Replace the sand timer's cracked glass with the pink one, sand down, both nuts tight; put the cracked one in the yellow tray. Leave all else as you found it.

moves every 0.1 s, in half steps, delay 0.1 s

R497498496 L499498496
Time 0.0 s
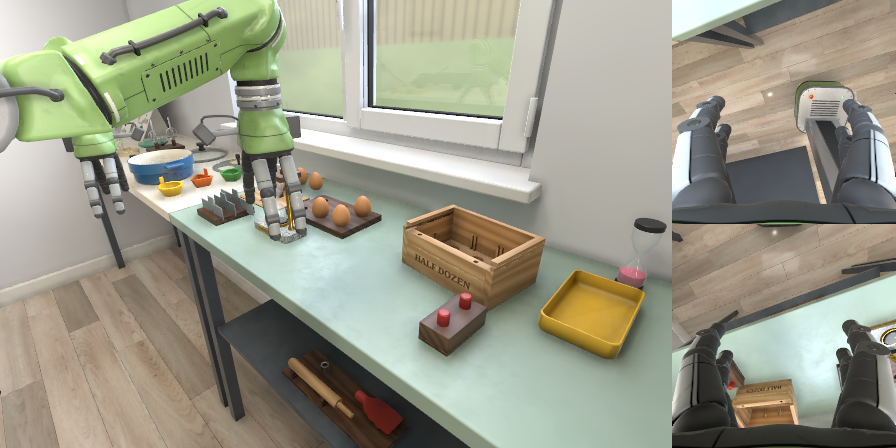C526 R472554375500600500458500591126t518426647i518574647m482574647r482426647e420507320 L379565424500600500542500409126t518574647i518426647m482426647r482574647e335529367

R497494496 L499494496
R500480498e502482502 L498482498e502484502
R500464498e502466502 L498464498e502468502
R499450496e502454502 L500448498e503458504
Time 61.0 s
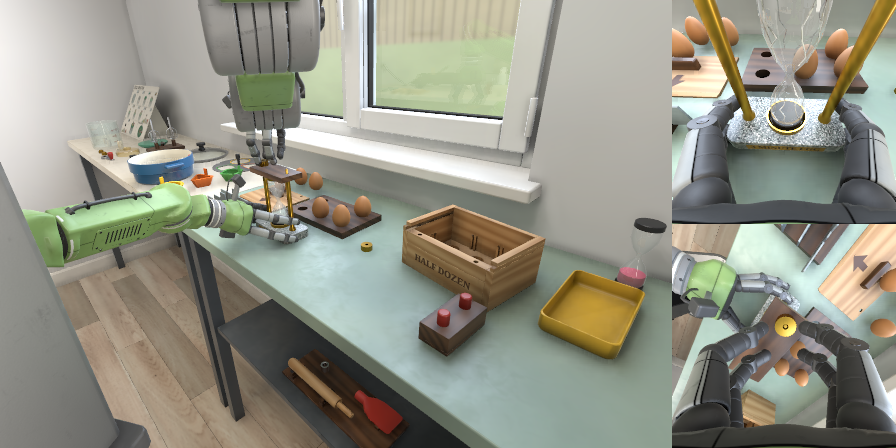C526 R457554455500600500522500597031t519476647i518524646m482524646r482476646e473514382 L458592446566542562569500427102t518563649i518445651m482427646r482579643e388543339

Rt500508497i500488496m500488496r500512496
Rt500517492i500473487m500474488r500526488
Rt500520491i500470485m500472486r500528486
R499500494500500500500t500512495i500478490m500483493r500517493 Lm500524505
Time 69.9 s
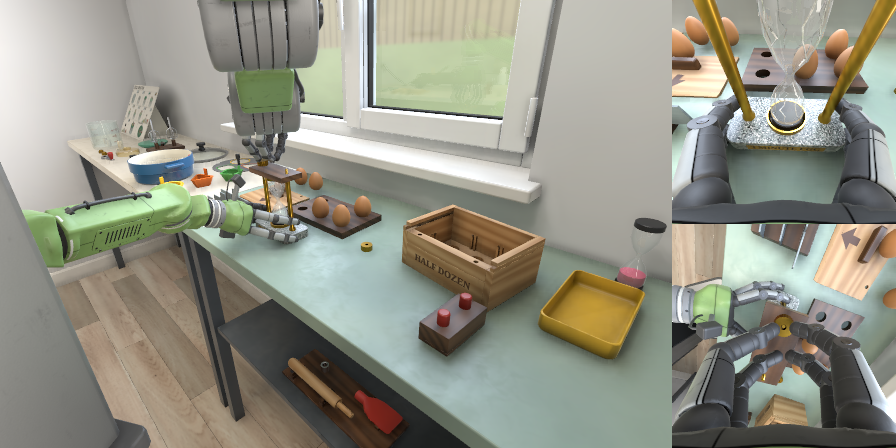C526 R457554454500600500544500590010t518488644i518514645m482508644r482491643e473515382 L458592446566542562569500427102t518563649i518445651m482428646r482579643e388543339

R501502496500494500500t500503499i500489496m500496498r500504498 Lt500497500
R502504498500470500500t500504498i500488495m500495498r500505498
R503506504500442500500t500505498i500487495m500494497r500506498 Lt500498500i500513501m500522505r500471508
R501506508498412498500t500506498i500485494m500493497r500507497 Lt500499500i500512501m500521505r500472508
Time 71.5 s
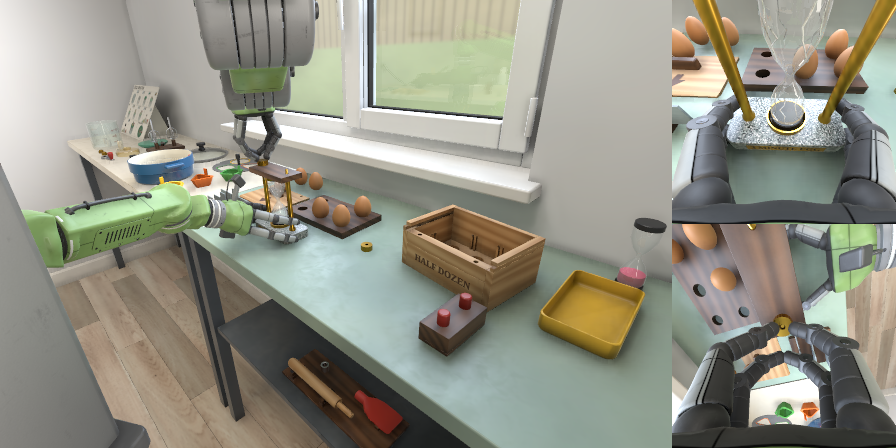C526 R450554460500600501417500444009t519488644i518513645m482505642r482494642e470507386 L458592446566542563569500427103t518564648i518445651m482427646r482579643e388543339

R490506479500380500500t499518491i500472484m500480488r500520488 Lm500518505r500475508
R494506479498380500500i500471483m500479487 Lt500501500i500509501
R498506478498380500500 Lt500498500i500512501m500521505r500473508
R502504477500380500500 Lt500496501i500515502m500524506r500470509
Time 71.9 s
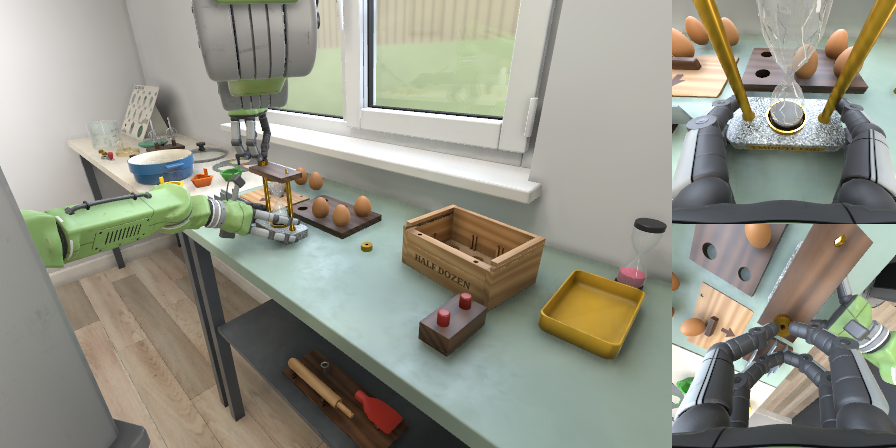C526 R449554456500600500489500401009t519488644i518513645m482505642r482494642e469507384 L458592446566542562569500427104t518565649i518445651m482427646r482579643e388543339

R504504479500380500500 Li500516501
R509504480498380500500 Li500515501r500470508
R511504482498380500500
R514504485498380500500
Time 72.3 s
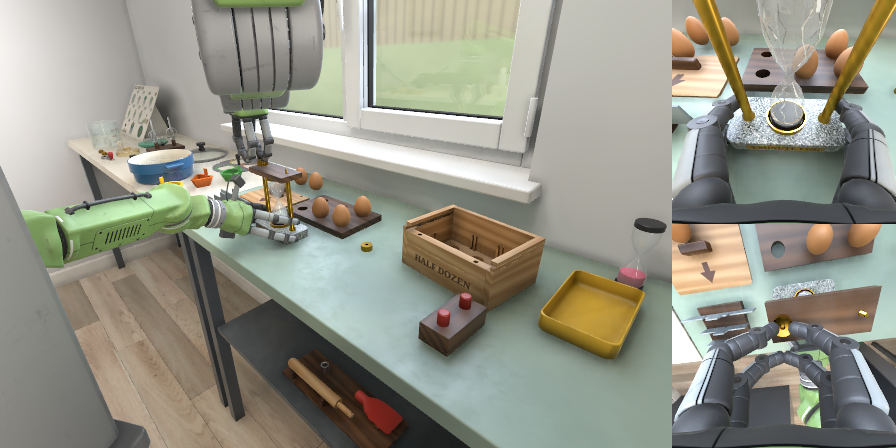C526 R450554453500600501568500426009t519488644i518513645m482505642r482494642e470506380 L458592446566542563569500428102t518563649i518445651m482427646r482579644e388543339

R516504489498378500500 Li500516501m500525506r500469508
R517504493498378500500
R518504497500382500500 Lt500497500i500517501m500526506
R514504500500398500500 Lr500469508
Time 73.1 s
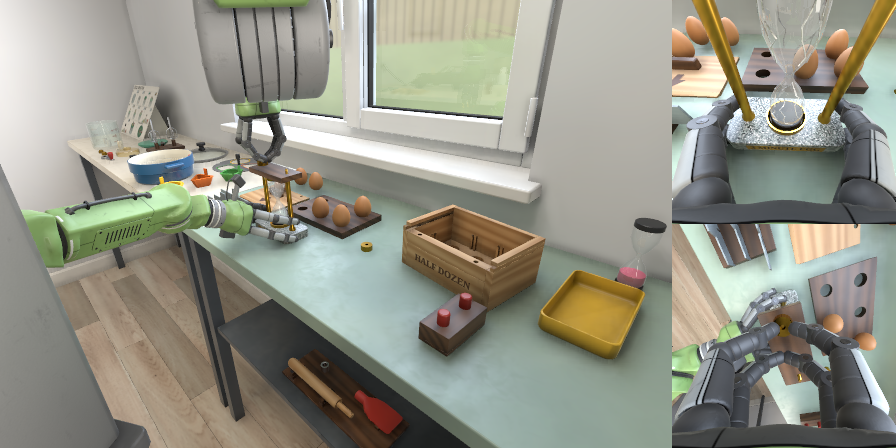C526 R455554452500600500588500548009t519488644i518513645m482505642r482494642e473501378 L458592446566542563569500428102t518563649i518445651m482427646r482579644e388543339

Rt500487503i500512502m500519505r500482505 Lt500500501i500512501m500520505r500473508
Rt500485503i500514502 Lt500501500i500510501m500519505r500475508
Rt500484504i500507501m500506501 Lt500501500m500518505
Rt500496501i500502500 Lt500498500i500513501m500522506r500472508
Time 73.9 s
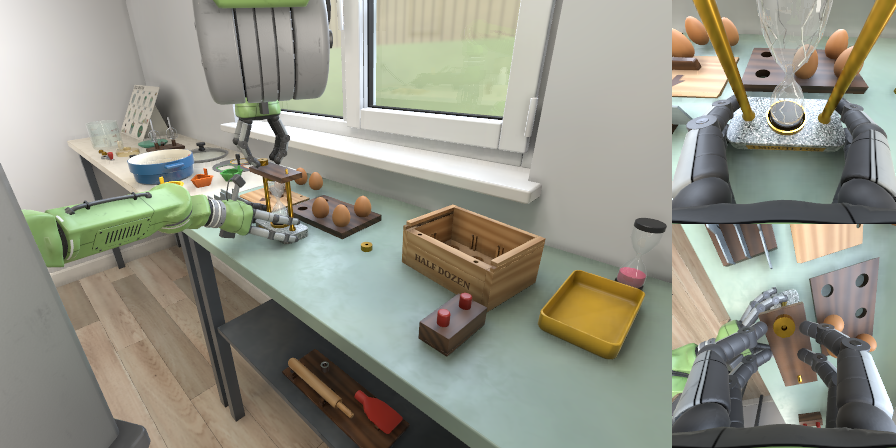C526 R455554452500600500587500548034t519475647i518525646m482524647r482476647e473502378 L458592446566542562569500427103t518563649i518445651m482427646r482579644e388543339

R500488498500504500500t500501500 Lm500523505
R495488497500528500500
R491490494500558500500
R488494492500588500500 Li500513501m500522505r500472508
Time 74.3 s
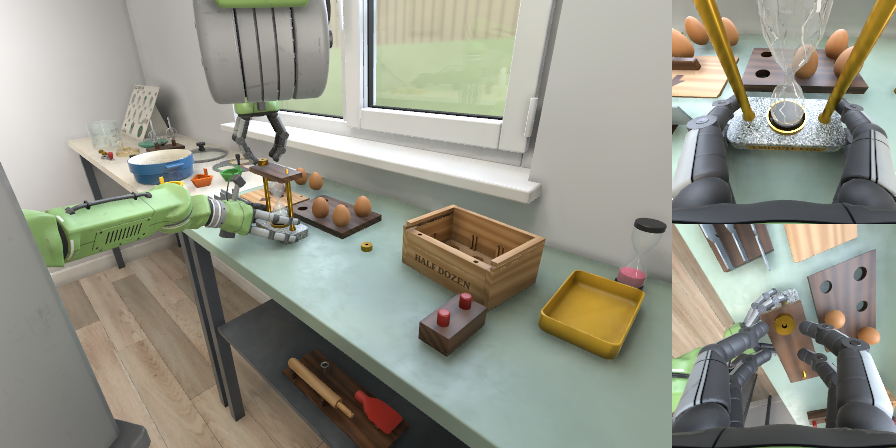C526 R454552452500600500593500536033t519476647i518525646m482524647r482476647e473501378 L458592446566542562569500427103t518564649i518445651m482428646r482579643e388543339

R485496495502608500500 Lm500521505
R484498499502616500500 Li500512501
R482498503500618502500
R485500507500620502500 Lt500499500m500520505r500473508
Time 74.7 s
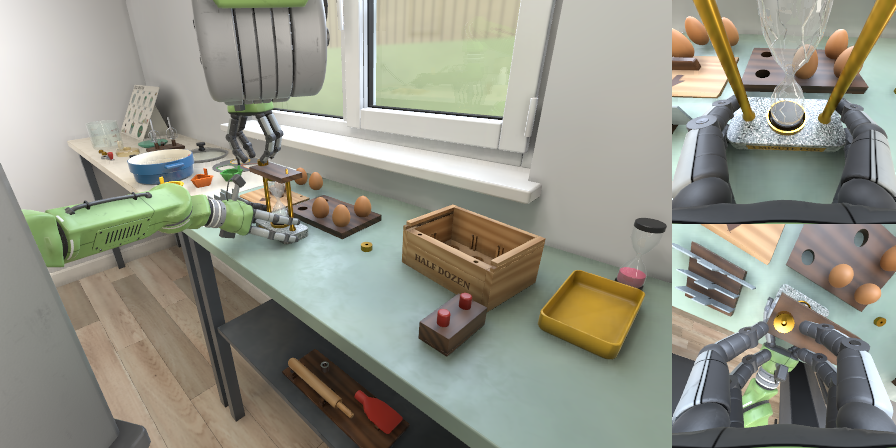C526 R451552452500600500592500460033t519476647i518525646m482524647r482476647e471504378 L458592446566542562569500427103t518564649i518445651m482428646r482579643e388543339

R488502510500620500500
R490500514500618500500 Li500511501
R495500515500618500500
R499500514500618500500 Lm500519505
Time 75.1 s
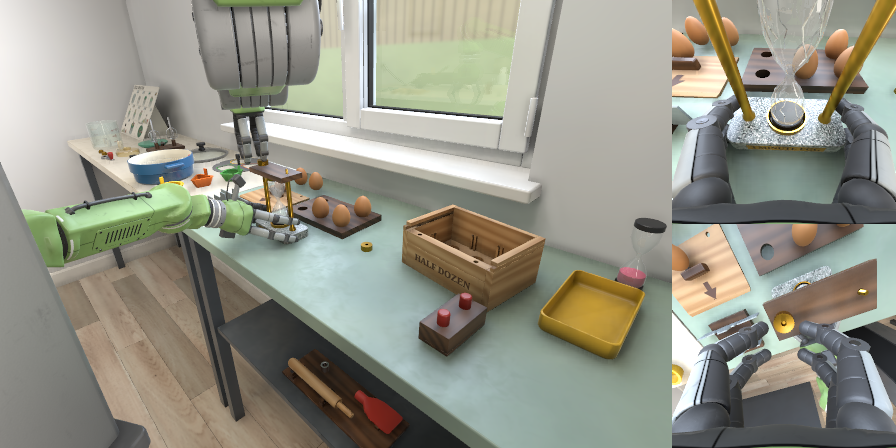C526 R448552455500600500529500404033t519476647i518525646m482524647r482476647e469506381 L458592446566542562569500427103t518564648i518445651m482428646r482579643e388543339

R502500514502620500500 Li500510501r500474508
R507500515502620500500
R511500514500618500500 Lt500500501
R514502510500618502500
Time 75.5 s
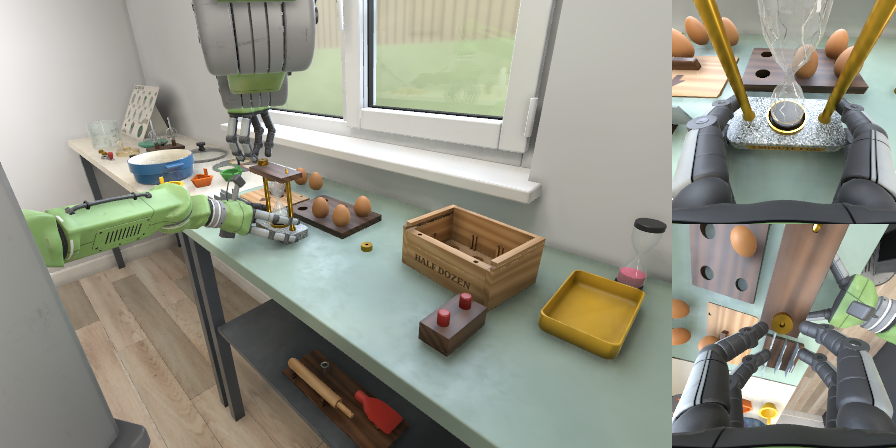C526 R449553458500600500446500416033t519476647i518525646m482524647r482476647e469506385 L458592446566542562569500427103t518564648i518445651m482427646r482579643e388543339

R515504505502616500500 Lt500499500
R514506501502600500500 Lt500496500i500515501m500523505r500470508
R513506502500578500500 Lt500494501i500518501m500527506r500467509
R510506498500544500500 Lt500496501i500517501m500526506r500468509
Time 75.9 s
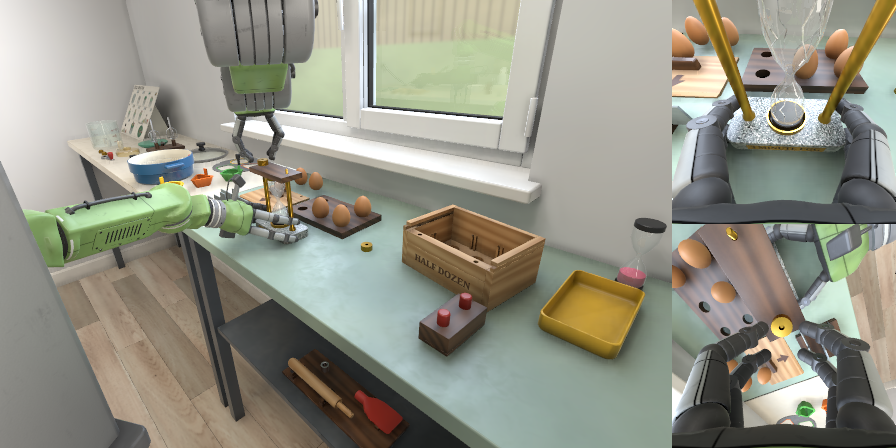C526 R452554460500600500403500478033t519476647i518525646m482524647r482476647e470507387 L458592446566542562569500427102t518563649i518445651m482428646r482579643e388543339

Lt500497501i500516502m500524506r500469509
Lt500498500i500514501m500523505r500471508
R500496498500500502500
Lt500498500
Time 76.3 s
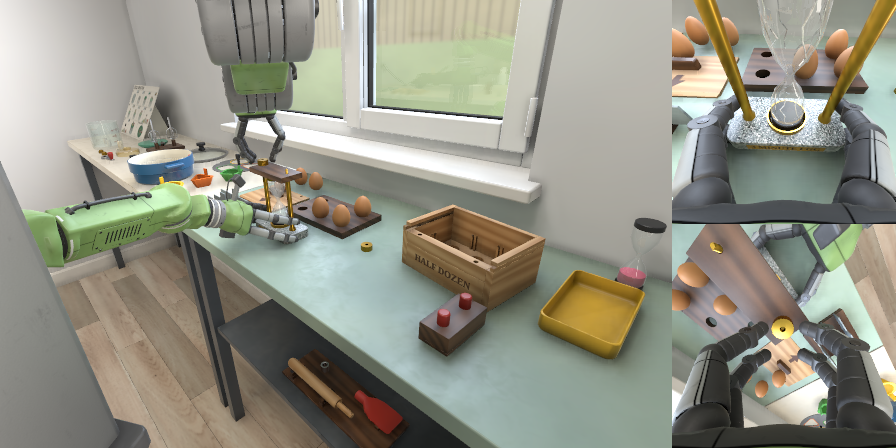C526 R452555460500600500400500490033t519476647i518525646m482524647r482476647e470508387 L458592446566542562569500427102t518563649i518445651m482428646r482579643e388543339

R501498496500500500500 Li500512501m500521505r500472508
Lt500499500i500511501m500520505r500473508
Lt500500501i500510501m500518505r500474508
Li500509501r500475508
Lm500517505
R502500498 Lt500496500i500514501m500523505r500470508
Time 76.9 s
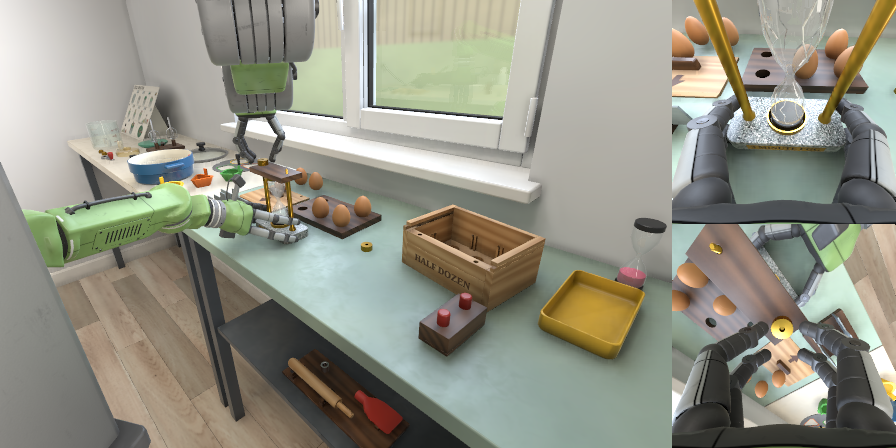C526 R452555460500600500400500490033t519476647i518525646m482524647r482476647e470508387 L458592446566542562569500427104t518564649i518445651m482427646r482580643e388543339

R504502497 Lt500494501i500518501m500527506r500466509
Rt500506500i500495500m500495500r500506500 Lt500493501i500520501m500529506r500465509
Lt500495501i500519501m500528506r500466509
R501500496t500506500i500495500m500495500r500506500 Lt500496501i500518501m500526506r500467509
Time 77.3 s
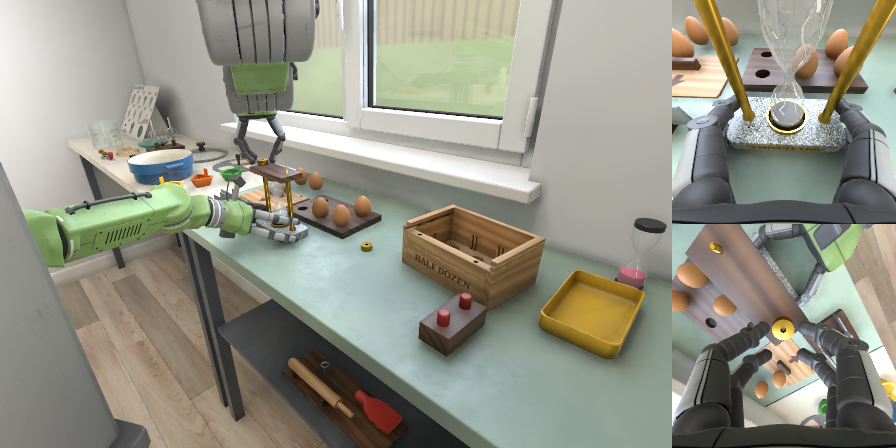C526 R453555460500600500400500490028t519479647i518523647m482522647r482478647e470508387 L458592446566542562569500427102t518563649i518445651m482428646r482579643e388543339

Rt500504500i500495500m500495500r500504500 Li500517501m500525506r500468509
Rt500502499i500498499m500498499r500502499 Lt500497501i500516501r500469509
Rt500506497i500493497m500493497r500508497 Li500515501m500524505r500470508
Rt500510496i500487495m500488495r500513495 Lt500497500
Rt500512495i500485494m500486494r500514494
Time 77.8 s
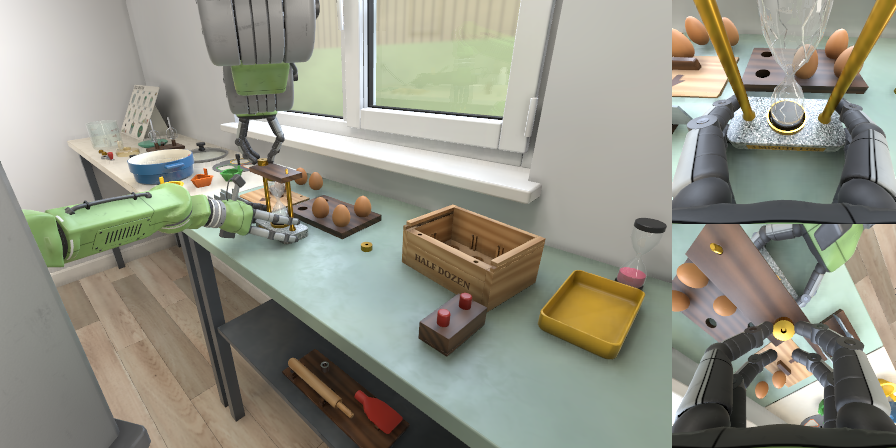C526 R453555460500600500400500490021t519482647i518519646m482516646r482485646e471508386 L458592446566542562569500427102t518563649i518445651m482428646r482579643e388543339

R500498498500488500500t500512496i500485495m500490496r500510496
R495496497500468500500t500512496i500484495m500494498 Lm500523506
R491496495500446500500 Lt500499500i500513501m500521505r500472508
R489498494502428500500 Li500512501m500520505r500473508
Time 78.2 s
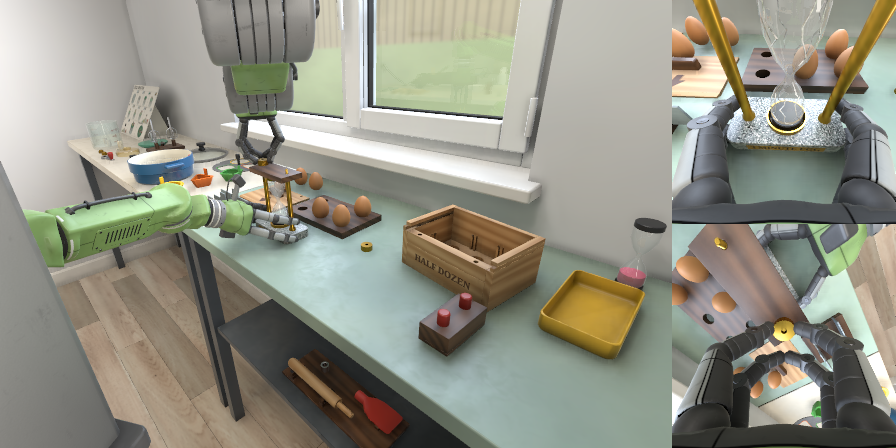C526 R452555460500600500402500480019t519483646i518518646m482507642r482494642e470508386 L458592446566542562569500427102t518563648i518445651m482428646r482579643e388543339

R488498492500416500500t499511496i500487495m500496499r500504499 Lt500500501i500511501m500519505r500474508
R488496490500412500500t499510497i500489496m500498500r500502500 Li500510501r500475508
R490498488500412500500t499509497i500490497m500499500r500501500
R491498485500412500500t500508497i500491497m500501500r500499500 Lt500497500i500515501m500523505r500471508
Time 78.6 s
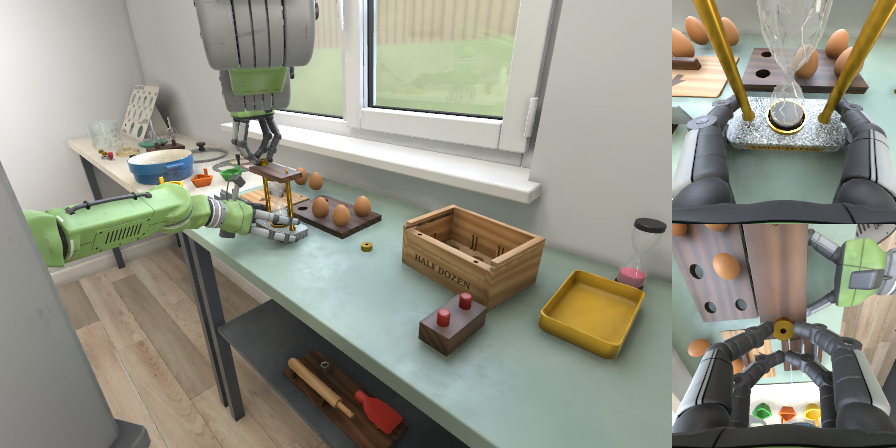C526 R450555459500600500429500430019t519482647i518518646m482507643r482494643e469507386 L458592446566542562569500427104t518564649i518445651m482427646r482579643e388543339

R493498483500412500500t500507498i500494498m500502501r500498501 Lt500494501i500519501m500527506r500467509
R495498483500412500500t500506498i500495498m500504501r500497501 Lt500494501i500520501m500529506r500466509
R499498482500412500500r500497501 Lt500495501i500519501m500528506r500467509
R501498482498412500500t500505498m500503501r500497501 Lt500496501i500518501m500526506r500468509
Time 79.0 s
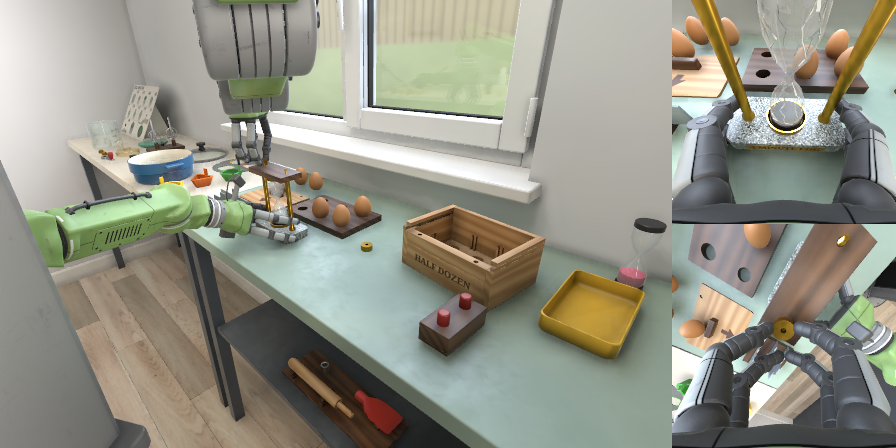C526 R449555457500600501485501401020t519482647i518518646m482509644r482492644e469508383 L458592446566542563569500428102t518563649i518445651m482427646r482579644e387543339

R503498483498412500500t500506498i500494498m500501500r500499500 Lt500497500i500517501m500525505r500469508
R505498483500412500500t500508497i500492497m500497499r500502499 Li500516501r500470508
R509498484500412500500t499510496i500490496m500495498r500505498 Lt500498500i500515501m500524505r500471508
R512498486500412500500i500489496m500495498r500505498 Lt500499500i500513501m500521505r500472508
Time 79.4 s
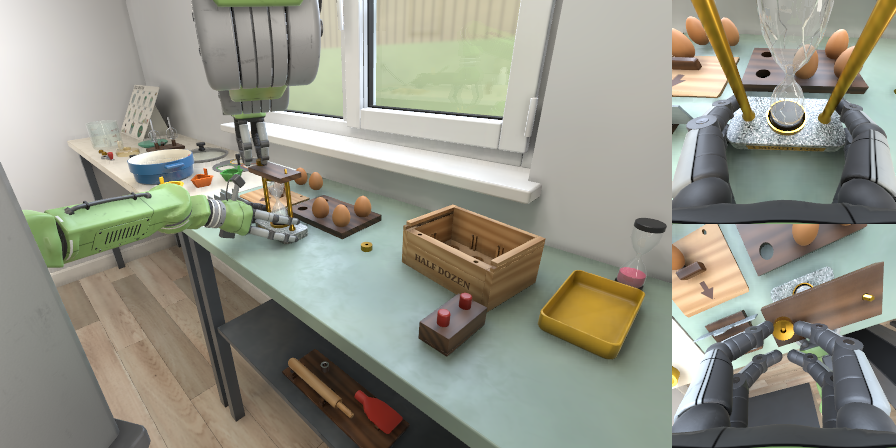C526 R449555454500600500547500412020t519482647i518518646m482511644r482490644e470508380 L458592446566542563569500428102t518563649i518445651m482428646r482579643e387543339

R512498488500414500500 Lt500500501i500510501m500519505r500474508
R512500488500414500500 Li500508501m500517505r500475508
R514500489500412500500 Lt500501500i500507501m500516505r500476508
R517500493500412500500 Lt500497500i500511501m500520505r500472508
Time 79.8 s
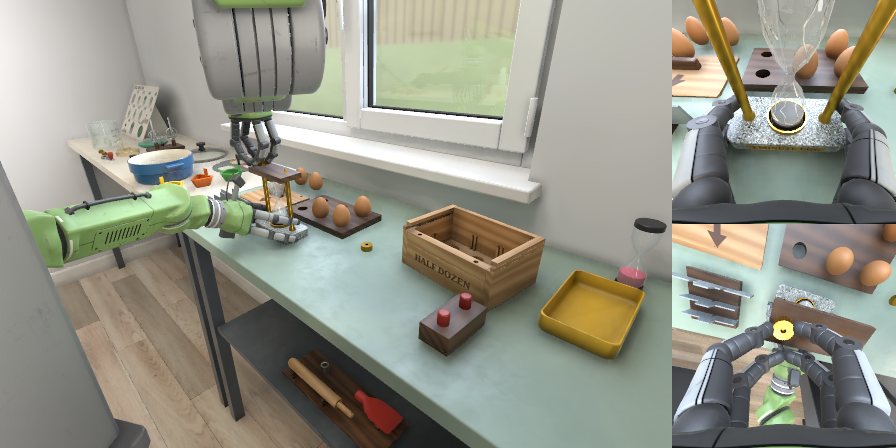C526 R451555452500600501591500458019t518482647i518518646m482508643r482494643e471507378 L458592446566542563569500427103t518564649i518445651m482428646r482580643e387543339

R515498495500420500500 Lt500495501i500516502m500525506r500468509
R513498496500434498500 Lt500495501i500517501m500526506r500467509
R509498496500456498500 Lr500468509
R506492497498480500500 Li500516501m500525506
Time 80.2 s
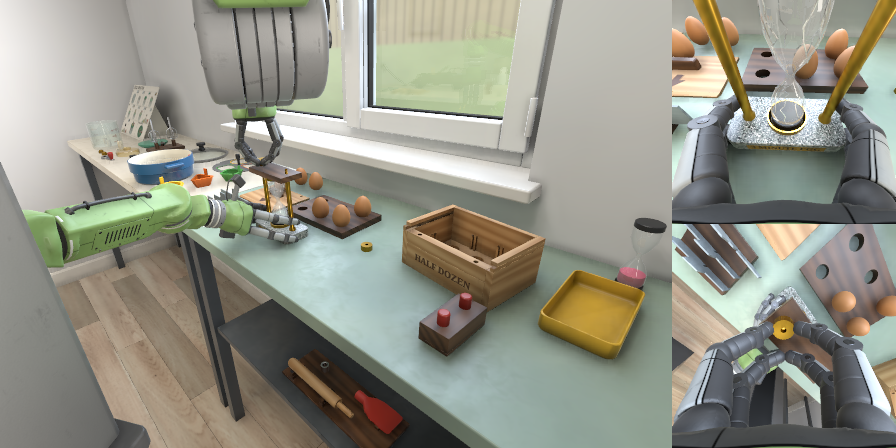C526 R454555451500600501599500514019t518482647i518518646m482508643r482494643e472505377 L458592446566542562569500427102t518564649i518445651m482428646r482580643e387543339

R503486495
R503480495 Li500515501m500524505
R501478496 Lt500496501r500468509
R502478498 Lt500497501
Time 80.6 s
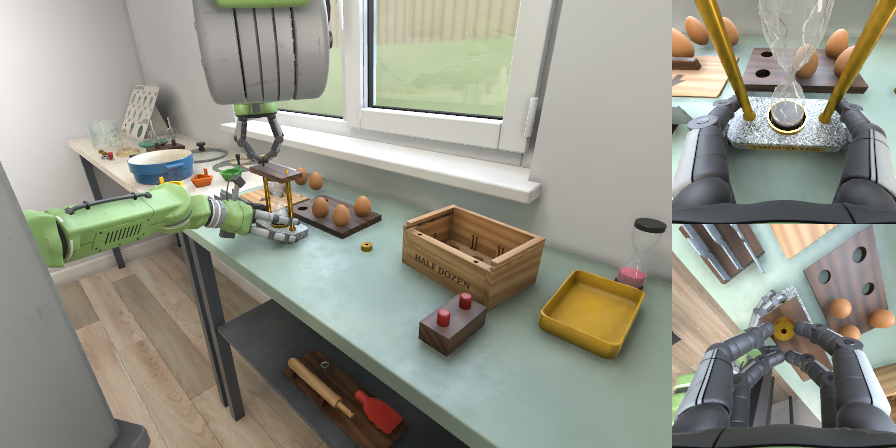C526 R454553451500600500597500523019t518483646i518518646m482508643r482494643e473503377 L458592446566542562569500427102t518564649i518446651m482428646r482580643e388543339

R500482500 Li500514501m500523505r500469509
hold
Lr500468509
R501498496 Lt500496501i500515501m500524506
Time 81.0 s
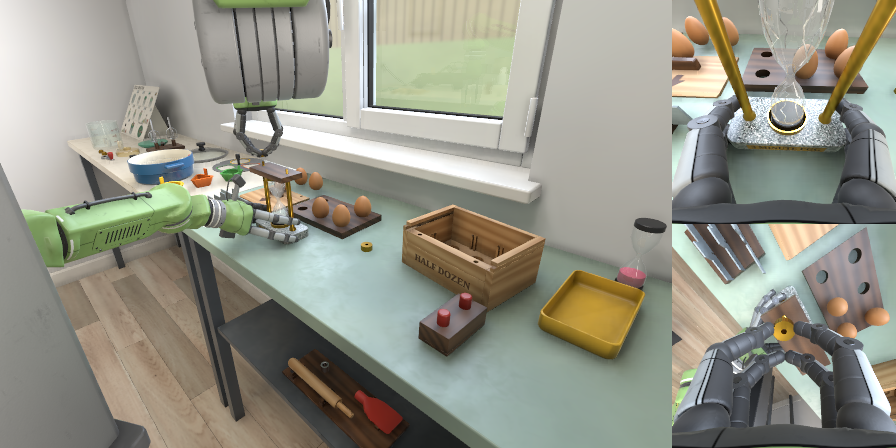C526 R454550451500600500597500523019t518483646i518518646m482508643r482494643e472502378 L458592446566542562569500427102t518564649i518446651m482428646r482580643e388543339

Ri500488496m500497499r500503499 Lr500467509
Li500516501
Lt500495501m500525506
R504498497502502500500 Li500517501m500526506r500466509
R509496496502508500500
R525494492500520500500
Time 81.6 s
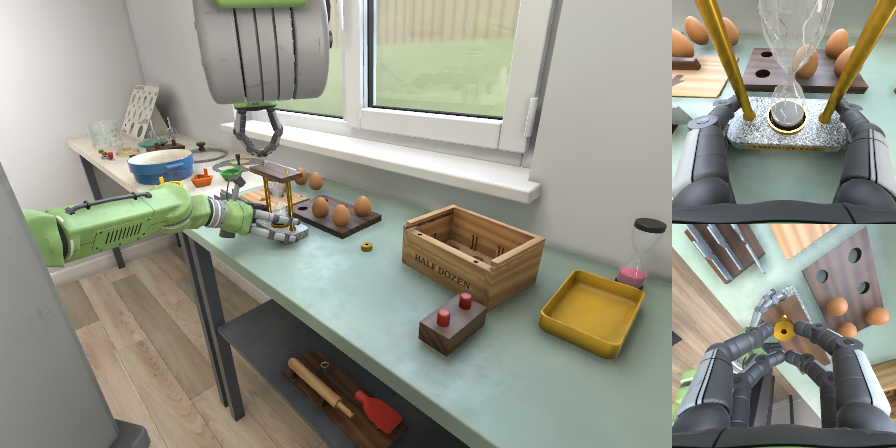C526 R454550451500600500598500522019t518483646i518518646m482507643r482494643e473502377 L458592446566542562569500427102t518564649i518446651m482428647r482580643e388543339

R543496488500532500500i499489496m500499499r500501499
R564500483500548500500
R585498477500564500500
R599498474500574500500i499488496m500498499r500502499
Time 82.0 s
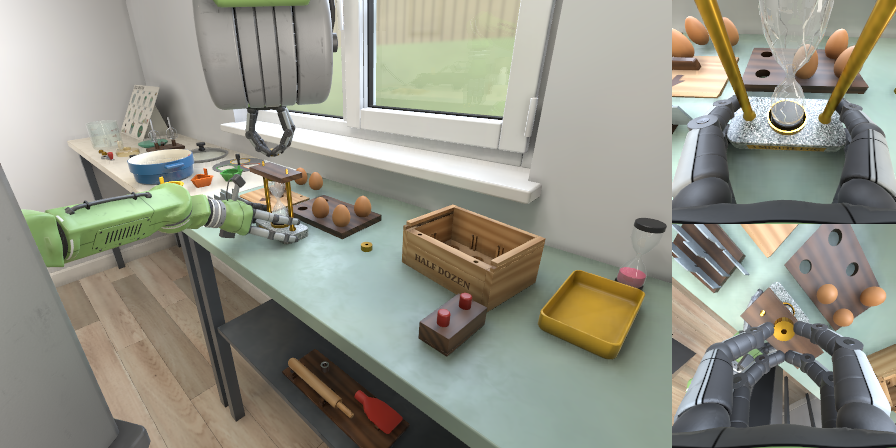C526 R463549449500600500600500499019t518483646i518518646m482508643r482494643e476504375 L458592446566542562569500427102t518564649i518446651m482428647r482580643e388543339

R605498473500578500500t501511496i499486495m500496499r500504499
R607500473500582500500i499486495
R609500473498582500500i499486495
R609498473498582498500t500510497i499487496m500497499r500503499e542504486
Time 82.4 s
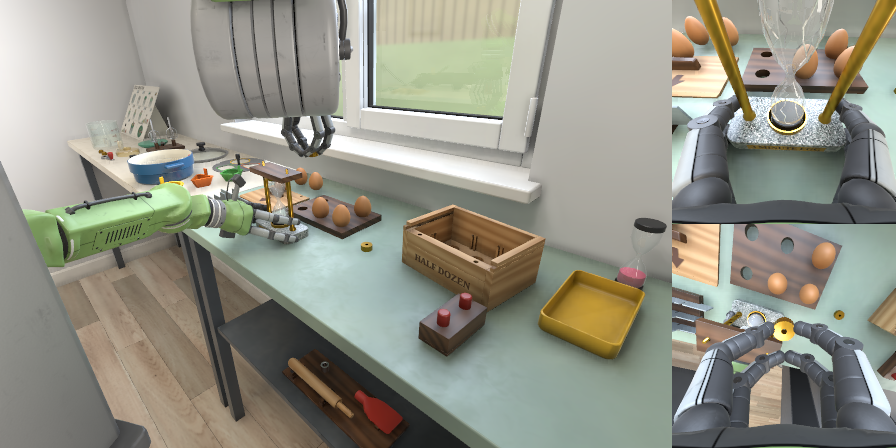C526 R484549444499600501584501446019t519483646i518518646m482507643r482494643e486508369 L459592446566542562569500427102t518564649i518446651m482428647r482580643e388543339

R607498473498582498500t499509497i499488496m500498499r500502499e540500487
R605500473500582498500t499508498i499489497m500499500r500501500e538496485
R601504474500580500500t500506497i499491497m500501500r500499500e537500489
R588516478500576500500t500505498i499493498m500503501r500497501e533510492
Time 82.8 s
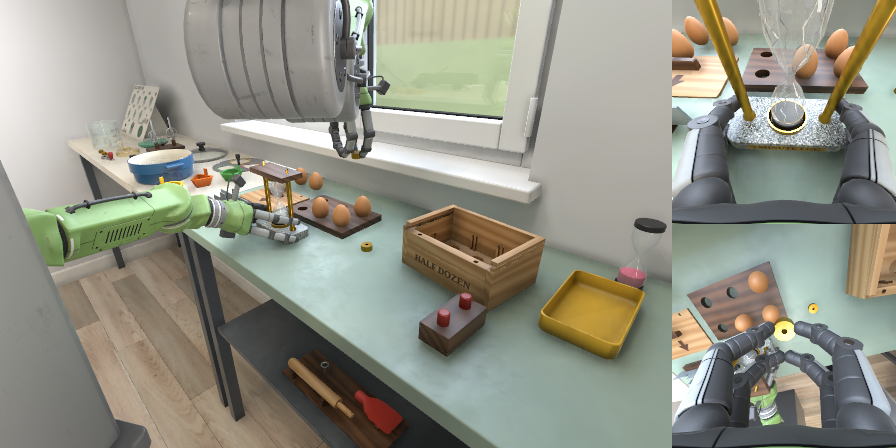C526 R507549439500600500538500407019t518483647i518519646m482507643r482494643e494509366 L459592446566542562569500427102t518564649i518446651m482428647r482580643e388542339

R566536482500570498500t500504498i499494498m500504501r500496501
R543558488500564498500i499493498m500503501r500497501
R521580494500560498500t500507498i499490497m500499500r500501500
R506598497500560498500t500509497i499487495m500494498r500505498
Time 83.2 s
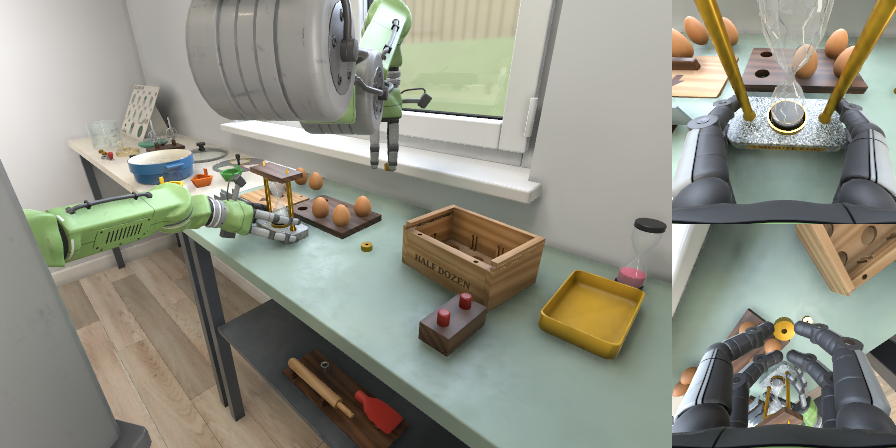C526 R522557435500600500486500401020t518483646i518519646m482511644r482491644e500514364 L459592446566542562569500427102t518564649i518446651m482428647r482580643e388543339

R500606498500560498500t500510496i499485495m500493497r500507497 Lm500525505r500465509
R498604498502556500500t500510497i499486495m500495498r500505498
R498596498502550500500t500509497i499488496m500498499r500502499
R498578498502542500500t500508497i499489496m500499500r500501500
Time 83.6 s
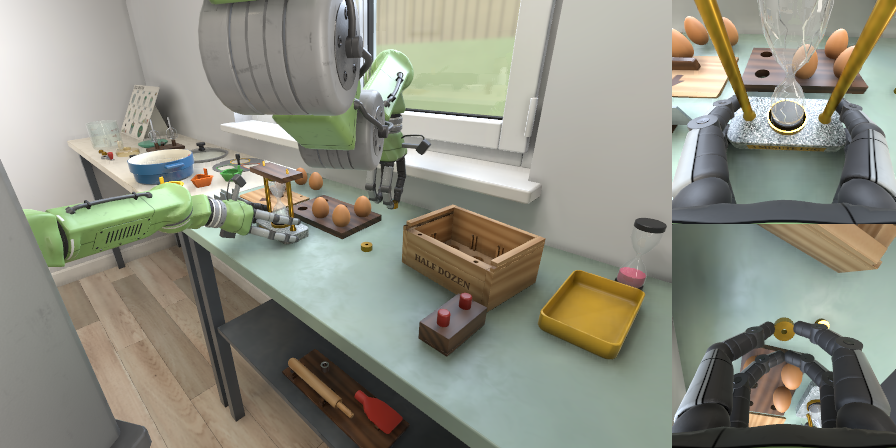C526 R523578435500600499446499416019t518483646i518518646m482507643r482494643e500525362 L459592446566542562569500427102t518564649i518446651m482428647r482580643e388543339

R498560498502532500500t500507498i499491497m500501501r500499501 Lr500466509
R498542498502520500500t500506498i499492498m500502501r500498501 Lt500496500i500516501
R498528498t500505498i499493498m500503501r500497501
R497516496i499494498m500504501r500496501 Lm500524506
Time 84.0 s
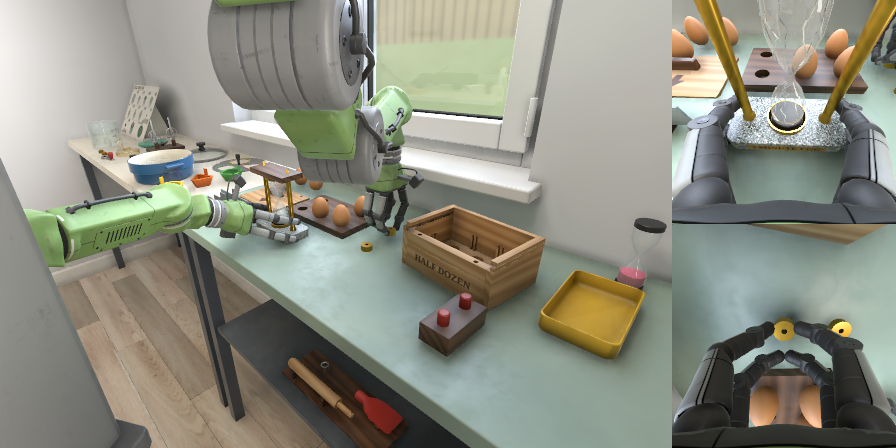C526 R523592435500600500428500431019t518483647i518518646m482508644r482493644e500528362 L459592446566542562569500427102t518564649i518446651m482428646r482580643e388543339

Rt500504499i499495499m500504502 Lt500497501i500515501m500523505r500467509
Rt500502500i499498500m500501501r500499501 Lt500498501i500513501m500521505r500469509
Rt500500501i500499500m500498499r500502499 Lt500499501i500511501m500519505r500470509
Rt500499500i500500499m500498499r500501500 Lt500499500
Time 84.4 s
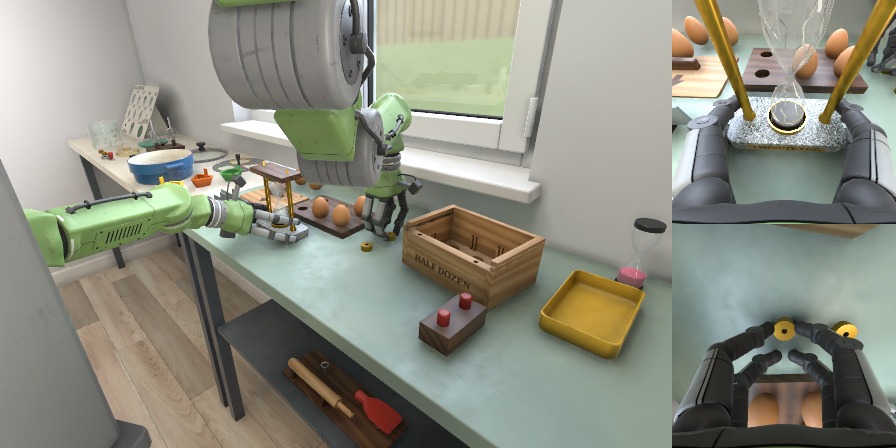C526 R523595435500600500427500431021t518483647i518520647m482512645r482489645e499529361 L459592446566542562569500427102t518564649i518446651m482428646r482580643e388543339

Rt500498499i500501499m500500499r500500499 Lt500497500i500513501m500521505r500468509
Rt500498499i500502500m500502500r500498500 Lt500495501i500516501m500524506r500466509
Rt500497500i500503500m500503500r500497500 Lt500496501m500524505
Rt500493500i500508500m500511501r500488501 Lt500497501i500515501m500523505r500467509
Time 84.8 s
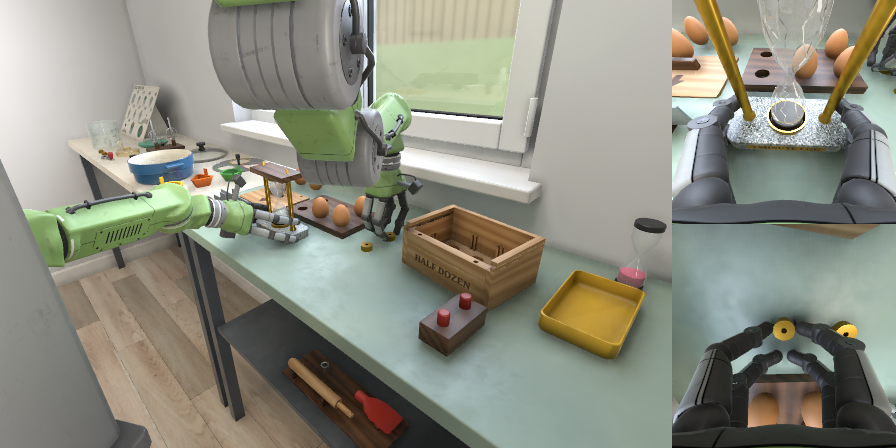C526 R523595435500600500427500431024t518481647i518521646m482511644r482490644e499529361 L459592446566542562569500427102t518564649i518445651m482428646r482580643e388543339

Ri500506500m500512502r500487502 Li500514501
Ri500502500m500511502r500489502 Lm500522505r500468509
Rr500493501
Ri500499500
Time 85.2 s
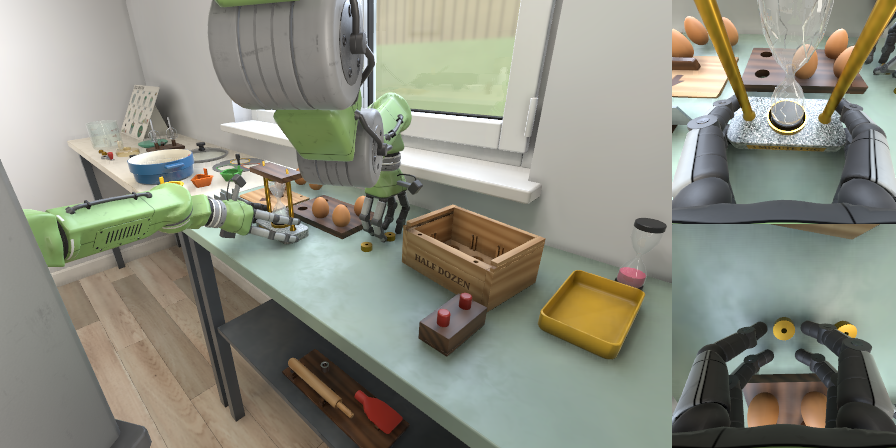C526 R523595435500600500427500431037t518474647i518527647m482522646r482478646e499529361 L459592446566542562569500427102t518564649i518445651m482428646r482580643e388543339

Rm500502500
hold
hold
R500490498
R500478498
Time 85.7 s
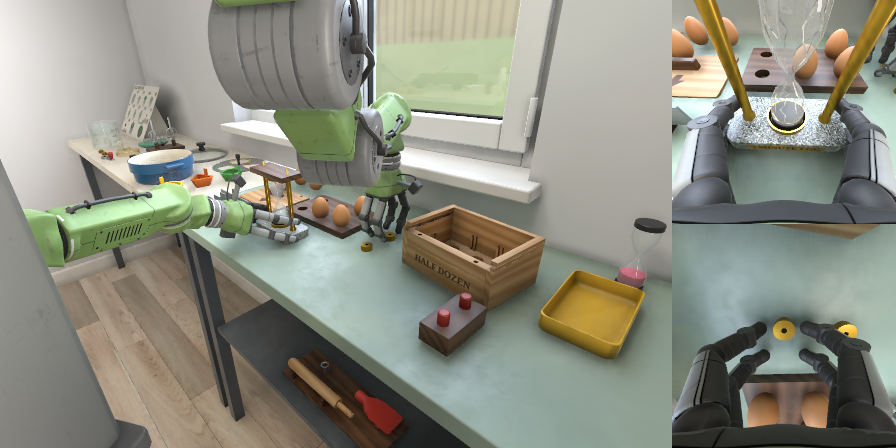C526 R523594435500600500427500431036t518474647i518526646m482526646r482474646e499529361 L459592446566542562569500427102t518564649i518445651m482428646r482580643e388543339

R500458498
R500438500
R500414500
R498400498500502500500
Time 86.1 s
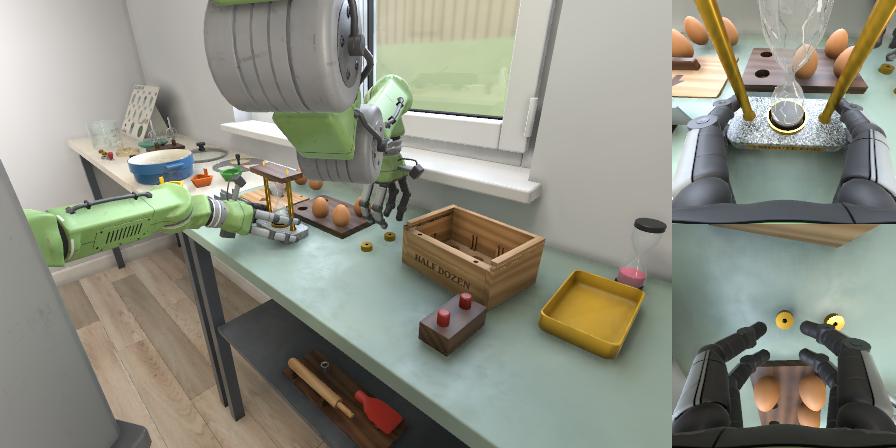C526 R523584435500600500427500431036t518474647i518526646m482526646r482474646e499527361 L459592446566542562569500427102t518564649i518445651m482428646r482580643e388543339

R498388498
R497388496
R494396499
R486410500t500497500i500503500m500503500r500497500
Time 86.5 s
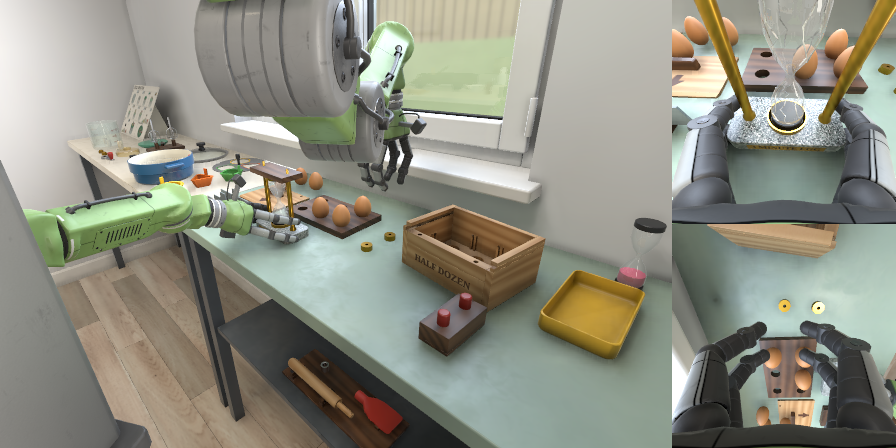C526 R523562435500600501427501432036t518474647i518526646m482526646r482474646e500521363 L459592446566542562569500427102t518564649i518445651m482428646r482580643e388543339

R468434506t500492500i500509500m500509500r500491500e490446512 Le500502502
R447458509t500487500i500514500m500514500r500486500e481452505 Le500504502
R421478512t500484500i500517500m500517500r500483500e470468505
R401490516e463480507 Le500498502
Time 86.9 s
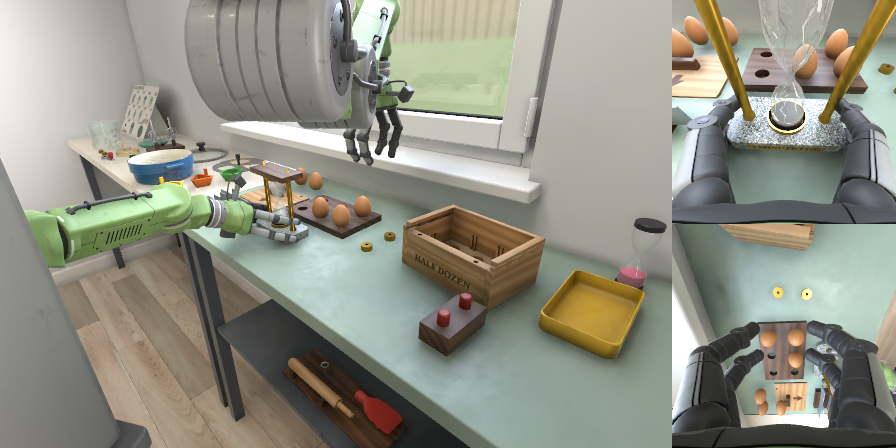C526 R515550437500600501427500432057t518463647i518536647m482536646r482464646e498511365 L459592446566542562569500427102t518564649i518445651m482428646r482580643e388543339

R390498520500502500500
R388500520r500497500
R390500520 Lr500467509
R390498520
